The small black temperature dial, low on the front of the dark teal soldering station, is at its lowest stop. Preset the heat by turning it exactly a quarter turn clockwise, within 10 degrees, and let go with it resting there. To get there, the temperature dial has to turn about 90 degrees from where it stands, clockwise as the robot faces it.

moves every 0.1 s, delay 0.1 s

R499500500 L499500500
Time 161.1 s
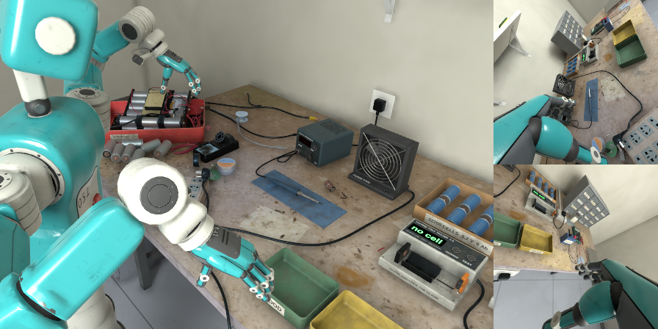C533 R496593330500600500600500494063t510492581i514569582m503570583r492570580l481569568e438582305 L463586460500600500400500506063t510508581i514431582m503430583r492430580l481431568e402576482

Lm500501500
Li499500500m500513499r500507501l500501501
Li497500500m500529490r500528496l501516505
Li496500500m501537475r501542478l504536497
Lm501528471r502535465l505541479
Lm501513478r501517470l504528470
Ll501508475
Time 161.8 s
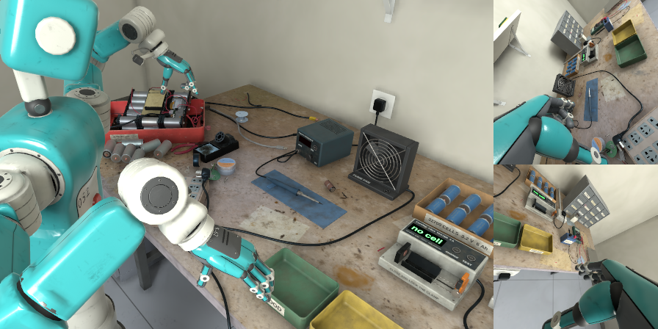C533 R496593330500600500600500494063t510492581i514569582m503570583r492570580l481569568e438582305 L463586460500600500400500506048t510508581i510431582m504470557r493473555l486472559e402576482

Lm500501495r500500496l500500488
Ll500499495
L499499500m500500498r500500499
L501498502500499499500r500500499
L505496506501497497500r500500499
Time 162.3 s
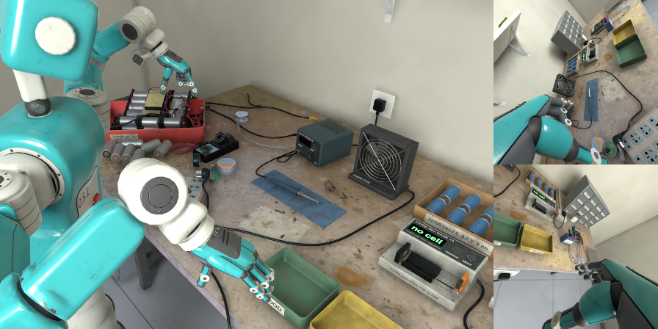C533 R496593330500600500600500494063t510492581i514569582m503570583r492570580l481569568e438582305 L463586460500600500400500505047t510508581i510431582m504471550r493474546l486474540e402576482

L509494511502495495500r500500499e502494499
L513492515503494494500r500500499e501489498
L517490520505492492500r500500499e503489499
L520487525507491490500r500500499e505489499
L522485529509490489500e506487498
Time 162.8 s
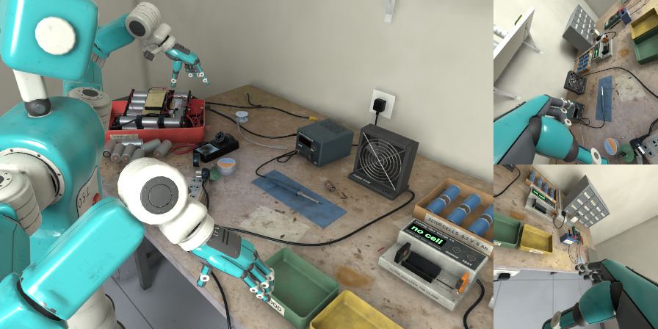C533 R496593330500600500600500494063t510492581i514569582m503570583r492570580l481569568e438582305 L471582469511599506401511494047t510508581i510431582m504471549r493474545l486474540e403571481

L523483533511490488500e508486498
L524480537514490488500e510484498
L525477539518491488500e512482497
L526475539522493488500e515482496
L526473538525494489500e518483496
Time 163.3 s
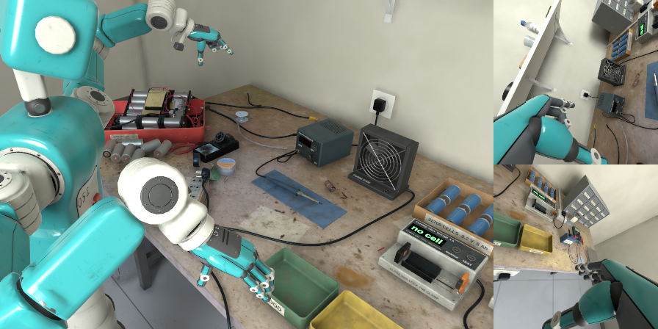C533 R496593330500600500600500494063t510492581i514569582m503570583r492570580l481569568e438582305 L485571489528589535408535484047t510508581i510431582m504471549r493474544l486474540e409562479

L527473535527496490500e521484496
L528473531529499492500e524485495
L529474525531502495500e526488495
L531477518533505499500e529491495
L533482511533508502500e531493494
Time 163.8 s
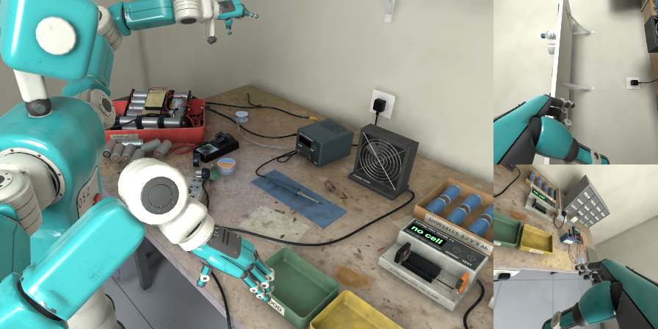C533 R496593330500600500600500494063t510492581i514569582m503570583r492570580l481569568e438582305 L501556506539555574415552506047t510508581i510431582m504471549r493474544l486474540e421555477

L534489505533510505500e532496494
L534497500532511508500e533500494
L534506496530512511500e533504494
L533515493529513514500e533507494
L531523491527513516500
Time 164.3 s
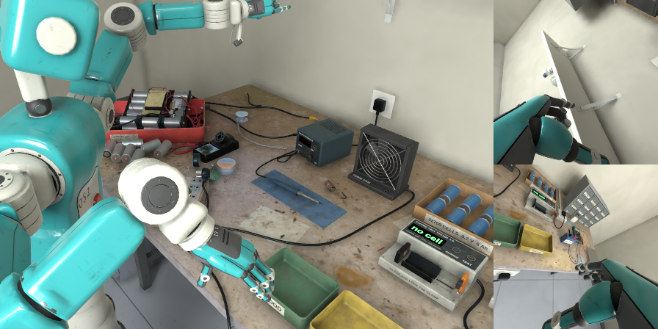C533 R496593330500600500600500494063t510492581i514569582m503570583r492570580l481569568e438582305 L521553508551512585415523548047t510508581i510431582m504471549r493474544l486474540e438555473

L527529491524513518500
L522534492521512519500
L517538493519511519500
L513539495516509519500
L509538497514508518500e519519495
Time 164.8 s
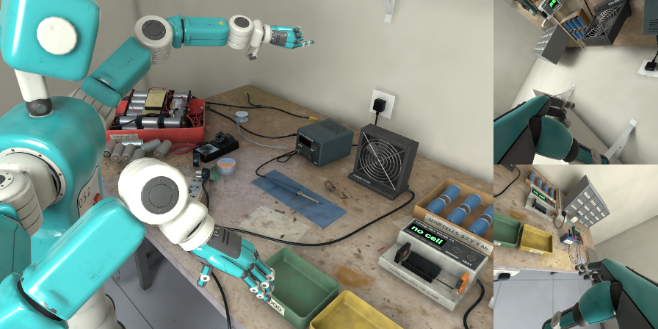C533 R496593330500600500600500494063t510492581i514569582m503570583r492570580l481569568e437582305 L535571504568499573430471565047t510508581i510431582m504471549r493474544l486474540e451562470

L505535498512507516500
L500532500509505515500
L499526499508504513500
L498521500506503510500
L497515500504502507500
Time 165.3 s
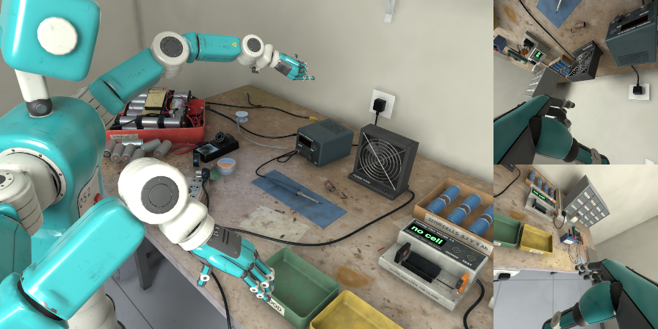C533 R496593330500600500600500494063t510492581i514569582m503570583r492570580l481569568e437582305 L538588503575506566449442563047t510508581i510431582m504471549r493474544l486474540e456569469

L497508499502501504500
hold
hold
hold
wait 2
R498501500 L497502499
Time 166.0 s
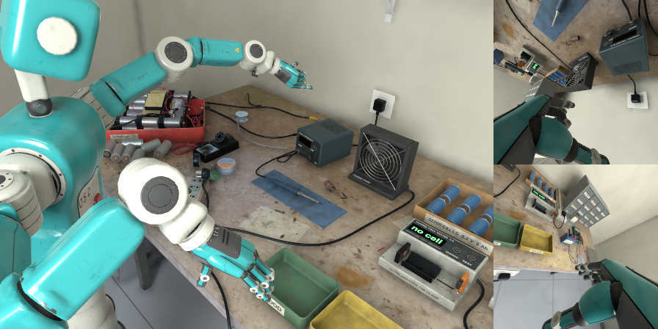C533 R496593330500600500600500494063t510492581i514569582m503570583r492570580l481569568e437582305 L538592504575508565453438562047t510508581i510431582m504471549r493474544l486474540e457570468

R499506500e504509501 L497506499e503508499
R499511499e505516501 L498511498e503513498
R499516499e505520501 L499516498e503517499
R499520500e504521501 L498519499e502518500
R499524500e503524500 L497523499e502520501
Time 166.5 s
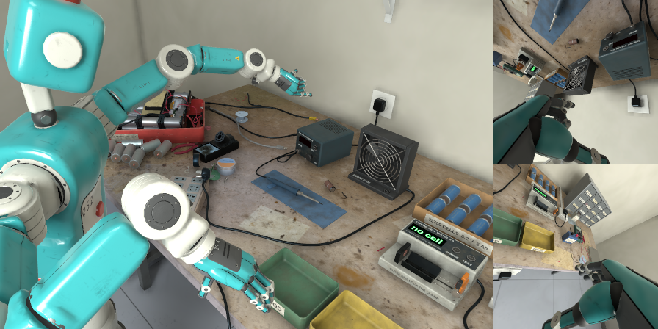C533 R496600330500600500600500494063t510492581i514569582m503570583r492570580l481569568e438590305 L538599504575508565453438562047t510508581i510431582m504471549r493474544l486474540e457576469

R498524500e503524500 L497524499e502522500
R498523499e503524500 L498523499e503522500
R499521499e504523500 L498520499e503521500
R499520500e505522501 L498519499500500501500e503521500
R499519500e505521501 L497518499e502519500
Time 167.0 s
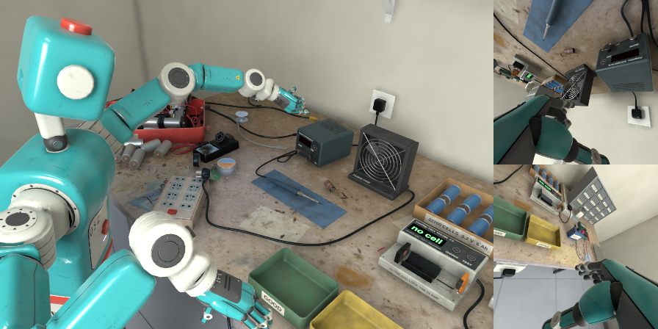C533 R496613330500600500600500494063t510492581i514569582m503570583r492570580l481569568e439603304 L538612504575509565453437562047t510508581i510431582m504471549r493474544l486474540e457587470

R499520500e504521500 L497519499e502519500
R498521500e504523500 L498521499e502521500
R498520499e504523501 L498520498e503520500
R499519499e505522501 L498518499e502519500
R499518500e505520501 L498517499e502519500
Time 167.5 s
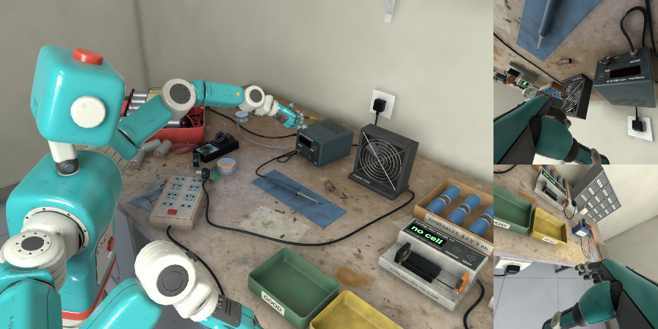C533 R496624330500600500600500494063t510492581i514569582m503570583r492570580l481569568e439615304 L538623504575509565454437562047t510508581i510431582m504471549r493474544l486474540e457597471

R499520500e504520500 L498519499e502519500
R499519499e504521500 L498519499e503519500
R499518499e504521500 L498518499e503518500
R498516500e505519501 L498515499e502517499
R498519500e504520500 L498518499e502519500
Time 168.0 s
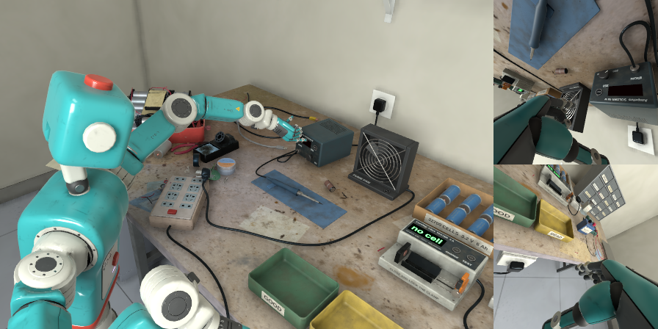C533 R496634330500600500600500494063t510492581i514569582m503570583r492570580l481569568e440625303 L538633504575509565453437562047t510508581i510431582m504471549r493474544l486474540e457606471

R499519500e505521500 L498518499e502519500
R499519500e504521500 L498519499e502519500
R498519500e504521500 L498518499e502518500
R498517499e504520500 L498516499e502517500
R499517499e505519500 L498516499e502517500
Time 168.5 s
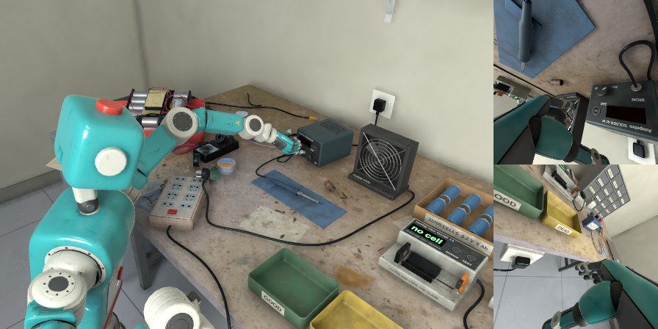C533 R496644330500600500600500494063t510492581i514569582m503570583r492570580l481569568e441636303 L538644504575509565454437562047t510508581i510431582m504471549r493474544l486474540e457615472

R499517500e505519500 L498516499e502517500
R499516500e505519500 L498516499e502517500
R498515499e505519500 L498514499e502516499
R498512499e507520501 L498510499500500499500e502514498
R498507500e507514501 L497505499e501510498
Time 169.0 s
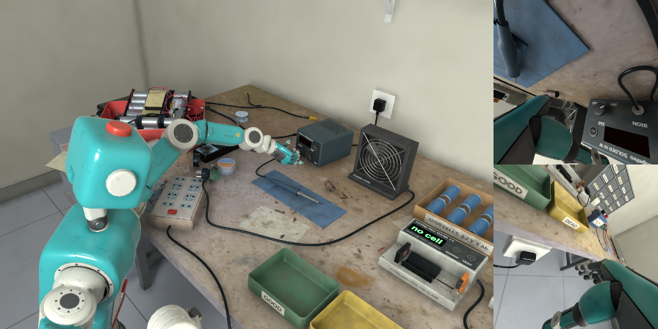C533 R496653330500600500600500494063t510492581i514569582m503570583r492570580l481569568e442646303 L538652503575509565453437563047t510508581i510431582m504471549r493474544l486474540e456623472

Le501504499
hold
hold
hold
hold
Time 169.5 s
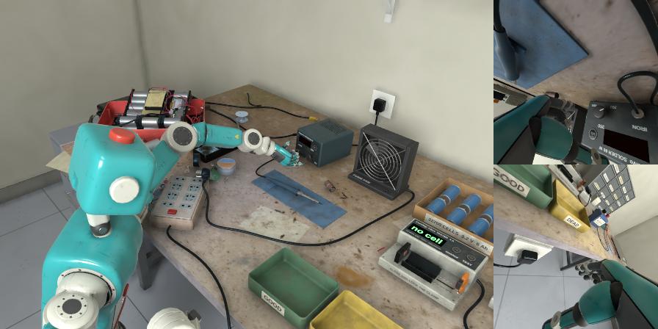C533 R496653330500600500600500494063t510492581i514569582m503570583r492570580l481569568e442647303 L538652504575509565453438562047t510508581i510431582m504471549r493474544l486474540e456624472

L504506504504497500500
L509511510508495500500
L512511512510494501500
L512508511509494500500
L511505507505496500500
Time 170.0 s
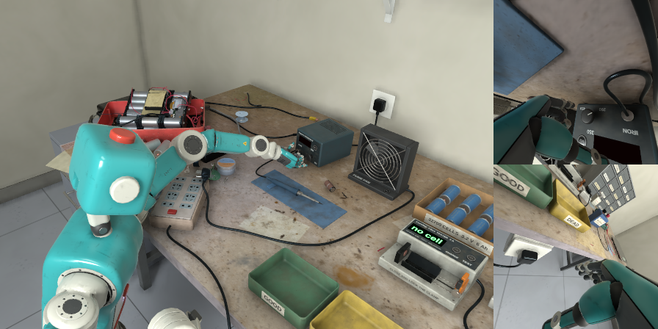C533 R496653330500600500600500494063t510492581i514569582m503570583r492570580l481569568e442647303 L543656509570500572449430550047t510508581i510431582m504471549r493474544l486474540e464630469

L508502506502499500500
L505500504
L502500503
L500499500
L499499499
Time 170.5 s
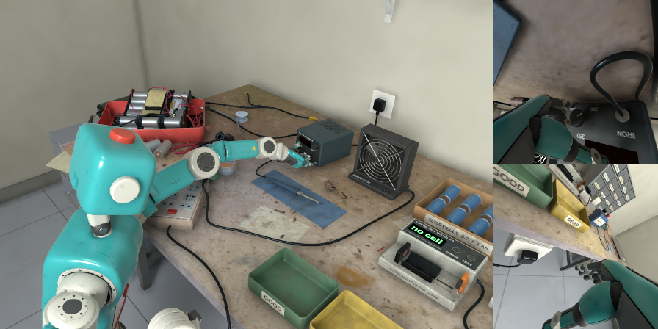C533 R496653330500600500600500494063t510492581i514569582m503570583r492570580l481569568e442647303 L547657511569499572448429548047t510508581i510431582m504471549r493474544l486474540e470638466

hold
hold
hold
hold
L497498498
L496498497499500500500t500493501i500505501
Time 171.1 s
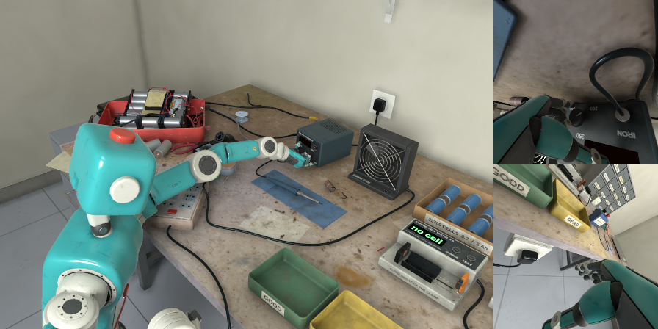C533 R496653330500600500600500494063t510492581i514569582m503570583r492570580l481569568e442647303 L547657511569499572448429548047t510508581i510431582m504471549r493474544l486474540e470639465

hold
Lt500493501i500506501
L497499499t500494500i500505500
Li500505500
Li500504500
Lt500497500i500499500
Lt500496500i500499500
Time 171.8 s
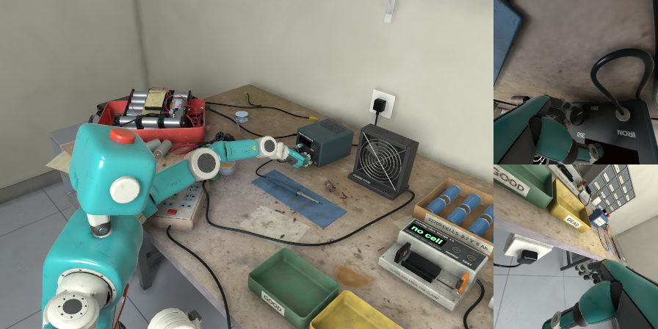C533 R496653330500600500600500494063t510492581i514569582m503570583r492570580l481569568e442647303 L547657511569500572448430549030t510495582i510438583m504471549r493474544l486474540e470638466

Lt500496500
Lt500496500
Lt500496500
Lt500496500
Lt500496500
Lt500496500
hold
Lt500497500
Lt500497500
Lt500497500
Lt500496500
hold
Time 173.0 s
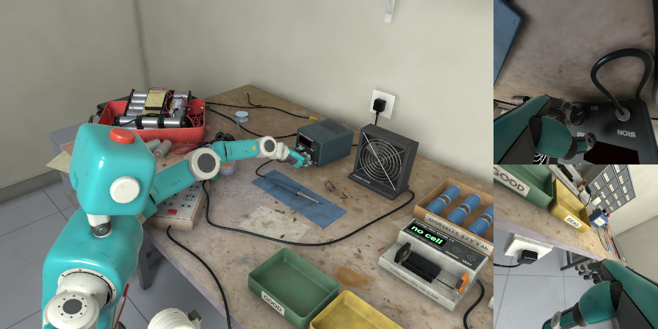C533 R496653330500600500600500494063t510492581i514569582m503570583r492570580l481569568e442647303 L547657511569500572448430549019t510483582i510438583m504471549r493474544l486474540e470638466

Lt499496500
Lt499496500
hold
Lt500497500
Lt500496500
Lt500496500
Lt500496500
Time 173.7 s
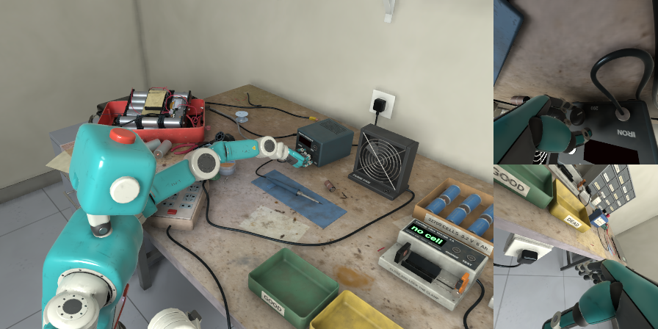C533 R496653330500600500600500494063t510492581i514569582m503570583r492570580l481569568e442647303 L547657511569500572448430549013t510477582i510438583m504471549r493474544l486474540e470638466

Lt500495500
Lt500495500
Lt500495500i500501500
Lt501494497i500508500m500500499r500500499l500500499
Lt500499500i500505500l500500499
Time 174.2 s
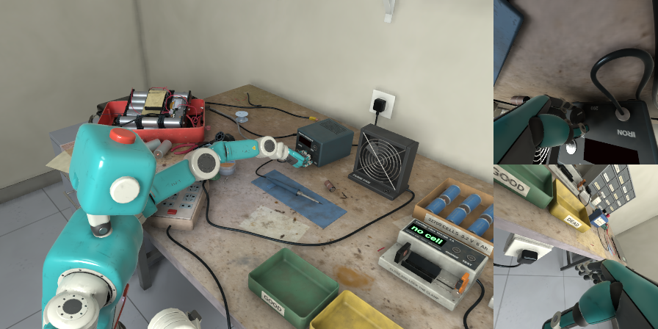C533 R496653330500600500600500494063t510492581i514569582m503570583r492570580l481569568e442647303 L547657511569500572448430549005t510470582i510440583m504471549r493474544l486474539e470638466

Lt500499499i500501500
Lt500494498i500506501
Lt501489495i501511500m500500498r500500498l500500498
Ll501500498
Lt501492497
Lm501500498r500500498l501500498
hold
Lm500500498r500500498
hold
L497498498504501502500t501487493i501516499m500500498r500500498l500500499
L497498498511502505500t502483491i501520498m500500498
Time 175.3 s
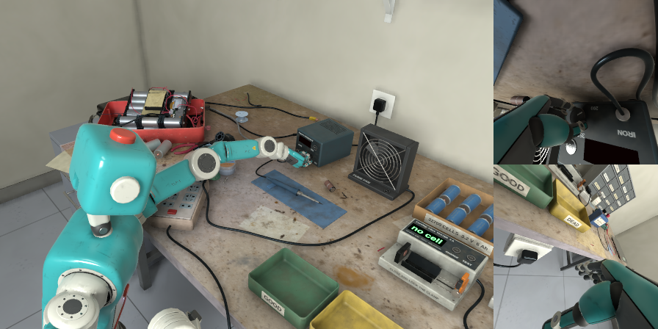C533 R496653330500600500600500494063t510492581i514569582m503570583r492570580l481569568e442647303 L547657511569499572449428548003t511469581i510441583m504471544r493474539l486474535e470638466

L498498497516503507500i501522497
L498499497518504508500t501483492m500500498r500499499l500499499
L497499497518504509500
L497498497517504509500t498483492
L498498497517505509500
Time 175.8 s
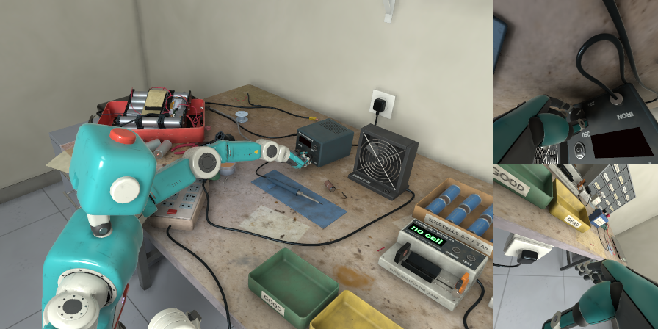C533 R496654330500600500600500494063t510492581i514569582m503570583r492570580l481569568e442647303 L547656510575488565464410525001t513468582i508442582m504471542r494473538l486473534e470635464

L498499497517505510500
L498499498517504510500t495483491i504522498m500499500r500499499
L498499498516504510500
L498499497516505510500t495489494i504515499l500499500
R499499500 L498499497516505510500t497491496i503513500r500499499
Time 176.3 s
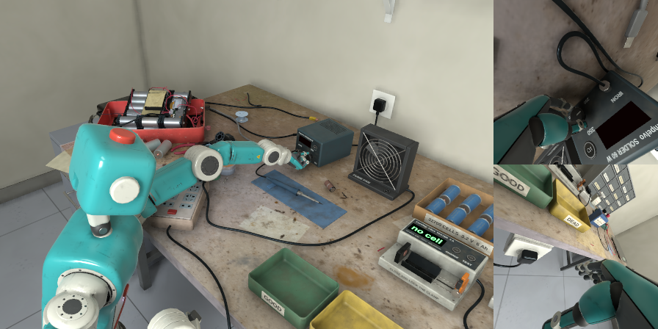C533 R496653330500600500600500494063t510492581i514569582m503570583r492570580l481569568e442647303 L548656509583483553482402497002t509468582i511442583m504470542r494472537l486473534e472634462

L498499497516505511500t499494497i501509500
L498499497515505511500t500492497i501510500r500499500
L498499497515505511500t499490495i501512499
L498499497515504511500t499488495i501514499
L498499497516504512500
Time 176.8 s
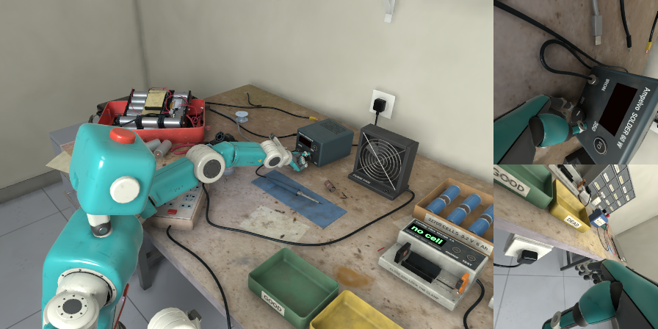C533 R496653330500600500600500494063t510492581i514569582m503570583r492570580l481569568e442647303 L548656509590487541500405470003t511469582i510442583m504470542r494471537l486472534e474633459

L498499497515504512500t498487494i501515499
L498499497515504512500t497485493i501517499
L498499497515504513500t498485492i501518498
L498500497514504513500t499484492i501519498
L498500497514504513500t500482491i501521497
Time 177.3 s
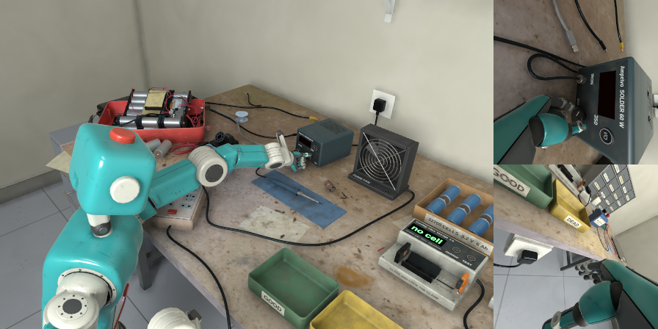C533 R496653330500600500600500494063t510492581i514569582m503570583r492570580l481569568e442647303 L549656508595498532517419444002t509468582i511442583m504470542r494471537l486472534e475634458

L498500497512503511500t501482491
L498500498508502507500i500520497
L497500498504501504500t503482490
L497500498
hold
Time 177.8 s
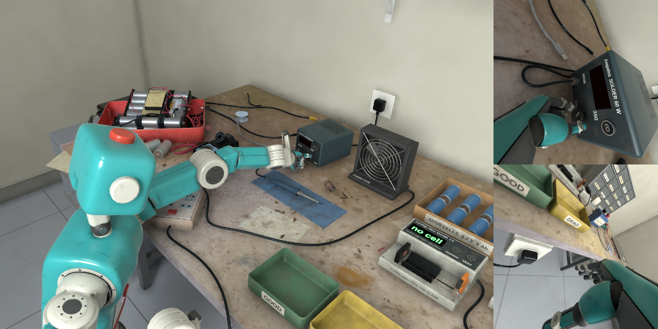C533 R496653330500600500600500494063t510492581i514569582m503570583r492570580l481569568e442647303 L549657507596506528524430432002t509468582i511443583m504470542r494471537l486472534e475635457

hold
L497500498501500501500
L497500498503500502500
L497500498503500503500
hold
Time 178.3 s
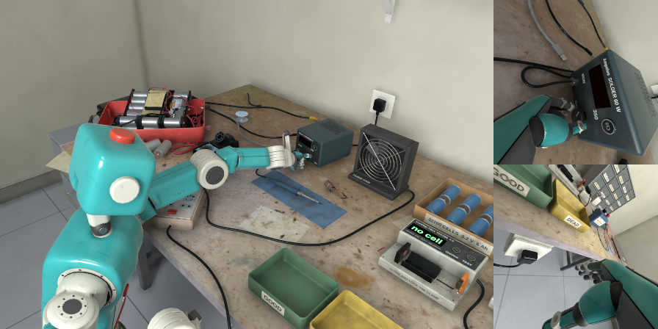C533 R496653330500600500600500494063t510492581i514569582m503570583r492570580l481569568e442647303 L549657507596507528526433430002t510469582i511443583m504470542r494471537l486472534e476636457

L497499498t502482491
L497499498500500500500
hold
hold
hold
L497499498502500502500
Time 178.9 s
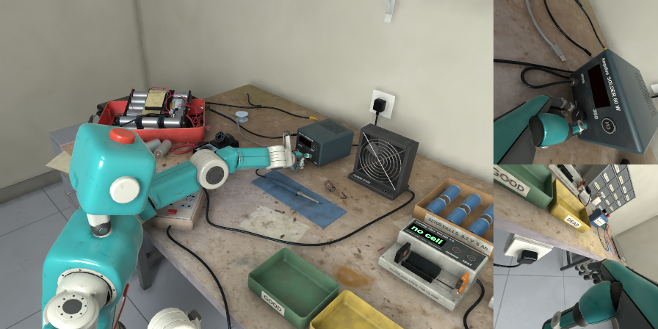C533 R496653330500600500600500494063t510492581i514569582m503570583r492570580l481569568e443647303 L549657507596508528526433430002t510469582i511443583m504470542r494471537l486472534e476635457

L497499498503500503500
L497500498502500503500
L497500498502501502500
hold
hold
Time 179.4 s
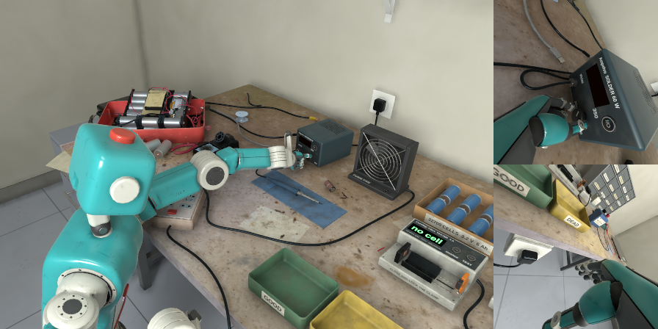C533 R496653330500600500600500494063t510492581i514569582m503570583r492570580l481569568e442647303 L549657507596510527527437427002t511469582i511443583m504470542r494471537l486472534e476636457

hold
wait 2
L497499498501500502500
L497499498503500503500
L497499498503500503500
L497500498502500503500
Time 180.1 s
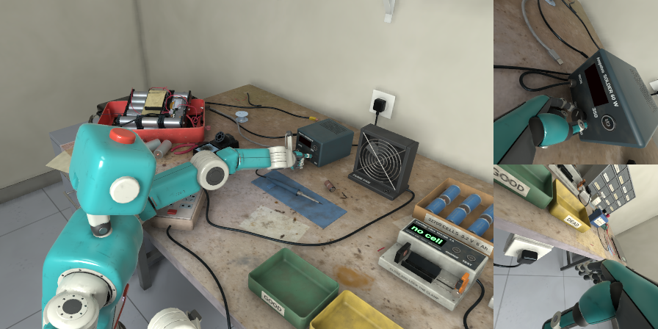C533 R496653330500600500600500494063t510492581i514569582m503570583r492570580l481569568e443647303 L549657507595513527529441425002t511469582i510443583m504470542r494471537l486472534e476636457

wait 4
Lt500483491
hold
hold
L497499498502500502500
L497499498504500504500
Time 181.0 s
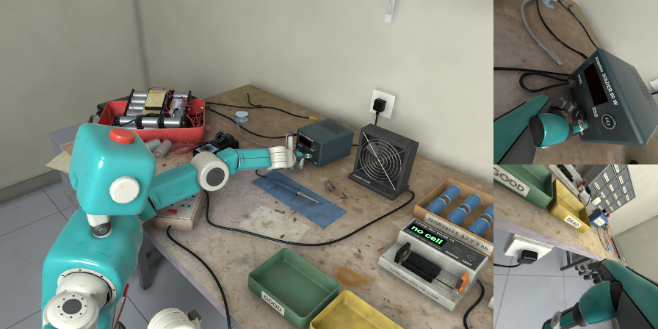C533 R496653330500600500600500494063t510492581i514569582m503570583r492570580l481569568e443647303 L549657507595514527530443424002t511469582i510443583m504470542r494471537l486472534e476637457

L497500498504500504500
L497500498503501502500
Lt498483491
hold
L497499498500499501500
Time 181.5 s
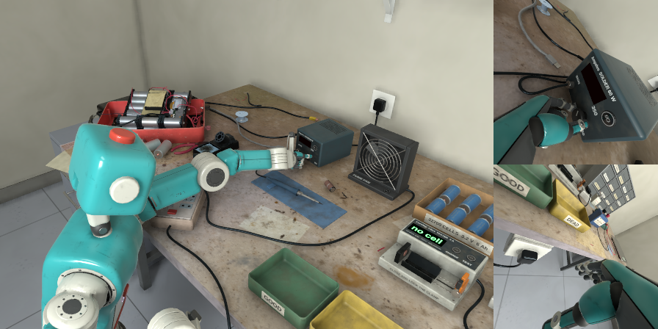C533 R496653330500600500600500494063t510492581i514569582m503570583r492570580l481569568e443647303 L550657507595516526531447421002t512469582i510443583m504470542r494471537l486472534e476637457

hold
hold
L497500498500500500500
hold
hold
hold
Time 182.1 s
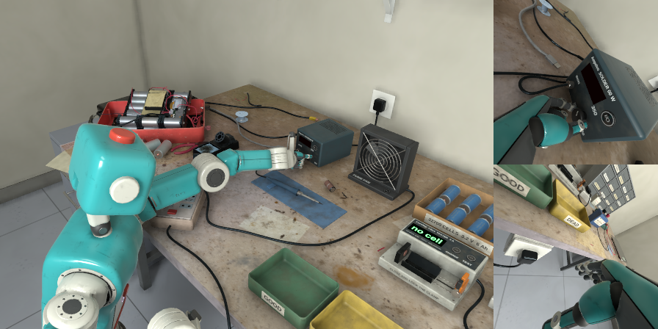C533 R496653330500600500600500494063t510492581i514569582m503570583r492570580l481569568e443647303 L550657507595517527532447421002t511469582i510443583m504470542r494471537l486472534e476638457

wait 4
L497499499501500502500t498484492
L497499499503500503500
L497500498503500503500
L497500498502500502500
hold
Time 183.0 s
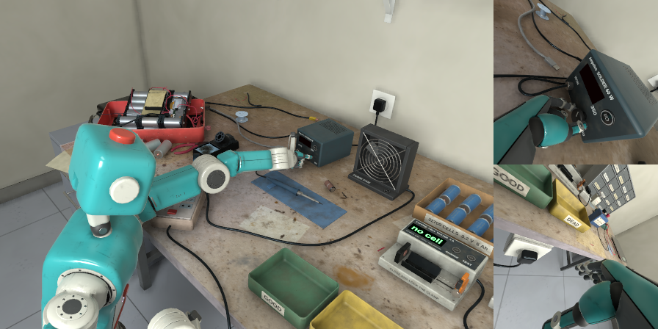C533 R496653330500600500600500494063t510492581i514569582m503570583r492570580l481569568e443647303 L550657507594519527533451419002t509469582i511443583m504470542r494471537l486472534e477639457

hold
Lt501483491
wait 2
Lt500491497i500510500
Lt500501500i500501500
Lt500502500i500498500
Lt500504500i500496500
Lt500515500i500491500m500501502r500500501l500500501
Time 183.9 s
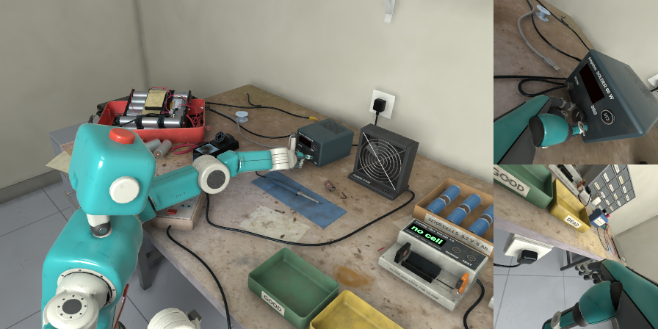C533 R496653330500600500600500494063t510492581i514569582m503570583r492570580l481569568e443647303 L550657507594520527533452419006t509471582i511441583m504470542r494471537l486472534e477639457

Lt500538499i499488498m500500504r500502504l501502502
Lt500535499i499492499m500500504r500501503l500501502
Lt500524498i499498499m500500504r500501504l500501503
Lm500501503r500501503l500501503
Lm500501503r500501503
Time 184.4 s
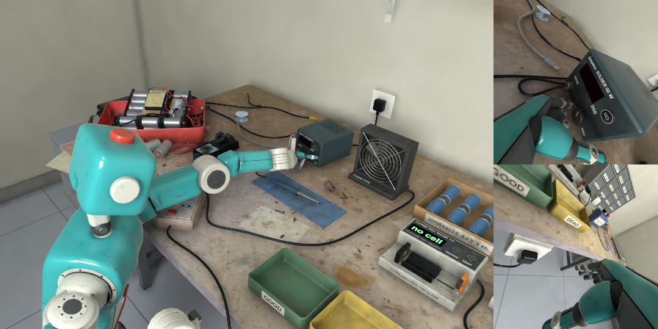C533 R496653330500600500600500494063t510492581i514569582m503570583r492570580l481569568e442647303 L550657507594520527533452419045t509507582i510432582m504470546r494473541l486473537e477639457

Lt501501500l500501502
Ll500500501
hold
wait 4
L494499496
L489499493
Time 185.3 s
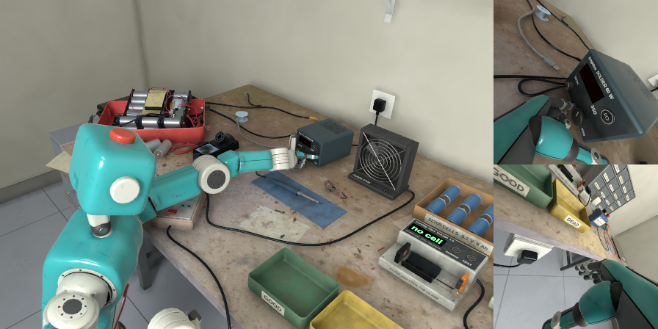C533 R496653330500600500600500494063t510492581i514569582m503570583r492570580l481569568e442647303 L549657506594520527534452419046t510508581i510433582m504471549r494474543l486474539e476637457

L484496490499500501500
L480491488498500503500e485470506
L477483486496500506500e481470508
L476476485494500509500e476473510
L477470485494500509500e476480511
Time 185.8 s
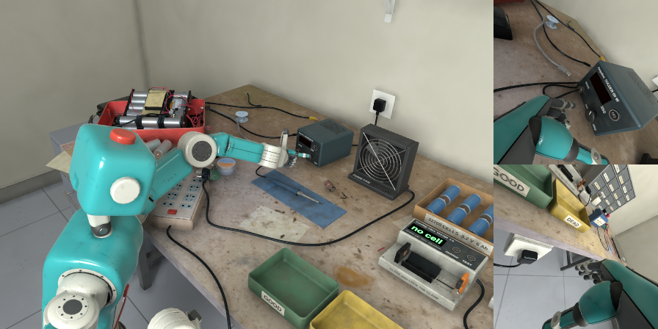C533 R496653330500600500600500494063t510492581i514569582m503570583r492570580l481569568e442647303 L540651500592529526538450422046t510508581i510432582m504471549r494474543l486474539e466619460

L481468487495501508500e480487509
L488479492497501505500e490494504
Le499500501
hold
hold
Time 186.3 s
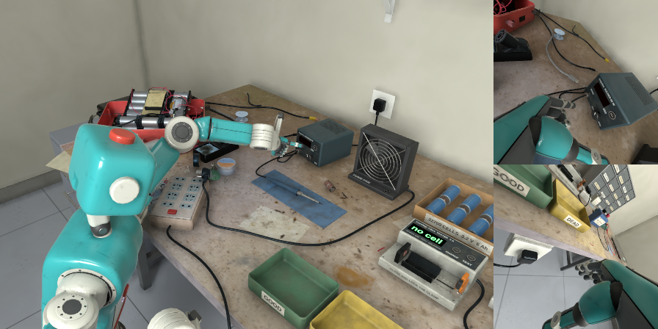C533 R496653330500600500600500494063t510492581i514569582m503570583r492570580l481569568e443647303 L535642497590537524541450424046t510508581i510432582m504471549r494474543l486474539e460615463

L498499500
hold
hold
hold
hold
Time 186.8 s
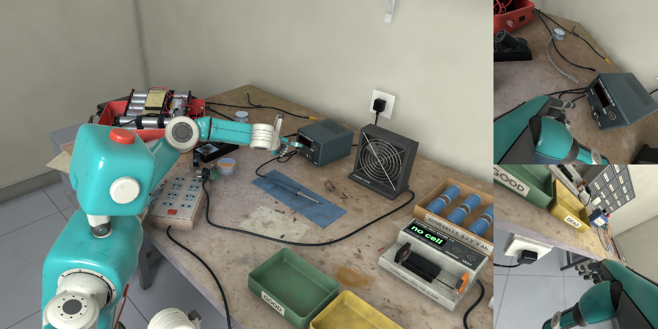C533 R496653330500600500600500494063t510492581i514569582m503570583r492570580l481569568e443647303 L535642497590537524541450424046t510508581i510432582m504471549r494474543l486474539e459615463

hold
hold
hold
hold
hold
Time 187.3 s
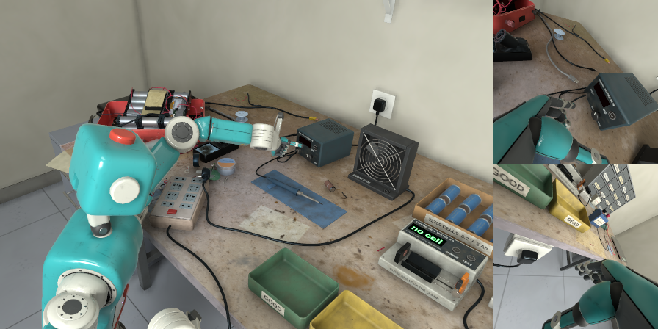C533 R496653330500600500600500494063t510492581i514569582m503570583r492570580l481569568e443647303 L535642497590537524541450424046t510508581i510432582m504471549r494474543l486474539e459615463

done
